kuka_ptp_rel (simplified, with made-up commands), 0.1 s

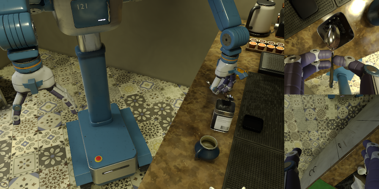R joints 133 0 64 0 -67 -90, 660 -225 1104, 0 0 -100, 0 100 0, 126, tips 0 -75 146, 12 74 147, -12 74 147. L joints 127 27 79 -21 -46 98, 590 409 952, 0 0 -100, 25 -97 0, 2, tips 0 11 129, 12 -8 131, -12 -8 131. Torso joints 779. Camera 1187 -137 1547, -73 26 -63, 34 94 0

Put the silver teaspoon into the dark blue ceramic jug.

R: PTP_REL {A1 -0.07, A2 -0.02, A3 -0.11, A4 0.01, A5 -0.05, A6 0.02}
L: PTP_REL {A1 2.87, A2 0.69, A3 2.74, A4 -2.30, A5 -0.17, A6 1.63}
L: GRIP(0.0)
